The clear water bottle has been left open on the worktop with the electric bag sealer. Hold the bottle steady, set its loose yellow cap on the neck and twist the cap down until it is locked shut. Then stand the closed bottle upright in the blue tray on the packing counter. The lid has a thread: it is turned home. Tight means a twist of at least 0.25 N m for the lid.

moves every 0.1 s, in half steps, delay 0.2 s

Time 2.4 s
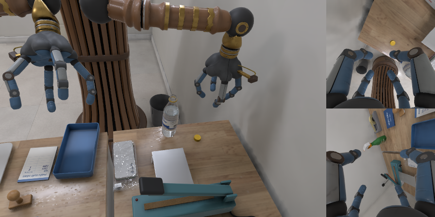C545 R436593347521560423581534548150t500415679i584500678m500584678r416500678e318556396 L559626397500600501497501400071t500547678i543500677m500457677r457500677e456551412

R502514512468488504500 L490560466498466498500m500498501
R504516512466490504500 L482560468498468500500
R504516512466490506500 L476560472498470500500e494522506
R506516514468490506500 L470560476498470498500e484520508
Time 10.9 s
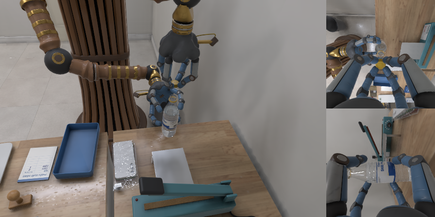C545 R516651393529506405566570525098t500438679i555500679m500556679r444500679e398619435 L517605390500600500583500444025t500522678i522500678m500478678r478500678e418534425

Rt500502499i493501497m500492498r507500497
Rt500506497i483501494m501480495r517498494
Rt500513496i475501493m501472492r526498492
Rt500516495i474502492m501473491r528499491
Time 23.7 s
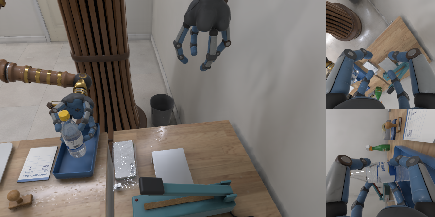C545 R428649363514506401570570514080t500449678i550499679m500548679r452500678e320611425 L534582392500600501598500519069t500544678i544499679m499456678r455500679e434525417

hold
hold
Rt499507498i488504497m504489497r512496497
R500498502t500501500i500500501m500500501r501500500
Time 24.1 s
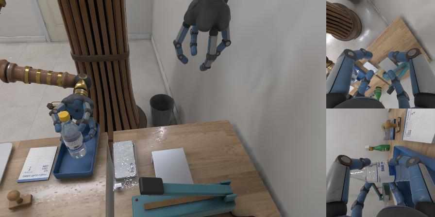C545 R428649363514506401570570514080t500448678i550498679m499547678r451500678e320612426 L534582392500600500598500519069t500544678i544499679m499456678r455500679e434525417

R500494502t500499500i501500500m500501500r499500500
R500490502t500499500i502501500m501501500
R500486502t500498499i501501499m501501499r499498499
R500482502t500498499i501501499m501501499r498499499e502492490
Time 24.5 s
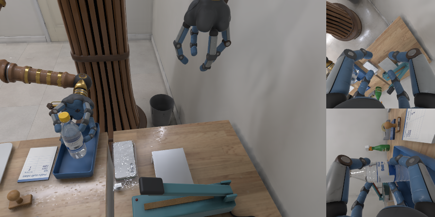C545 R428649363514507401570570515083t500447678i552497680m498549679r449502679e319611425 L534582392500600501598500519069t500544678i544499679m499456678r455500679e434526417

R500480502t500491500i509502499m501511499r489499500
R502480506t500486501i517502499m502519499r484500500
R500482518t500483501i518501500m501521500r482500501
R496484534t500490500i511501500m500512500
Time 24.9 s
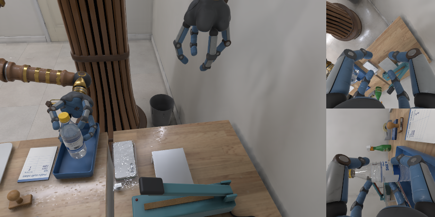C545 R428646363514506401570570514092t500443677i556499679m499554679r446500678e319610424 L534582392500600500598500519069t500544678i544499679m499456678r455500679e434526417

R492478560t500497500
R490470580
R490466590e490526532
R490466588e488538548
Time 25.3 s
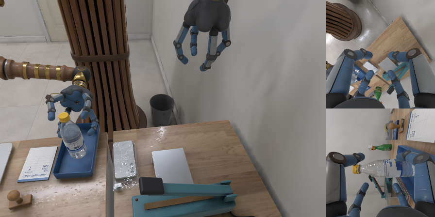C545 R426642370514507401569570515125t500428678i572500679m500572679r429500679e317610425 L534582392500600501598500519069t500544678i544499679m499456678r455500679e434526417

R492474568498502500500e496528534
R496484544e502512514
R500492522
hold
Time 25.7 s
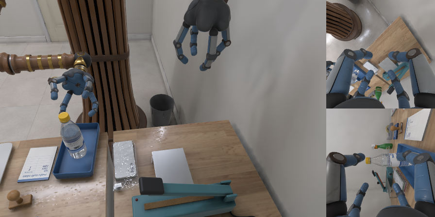C545 R424635388514507401569570515125t500428678i572500679m500573678r429500679e315615432 L534582392500600500598500519069t500544678i544499679m499456678r455500679e434526417

hold
hold
hold
hold
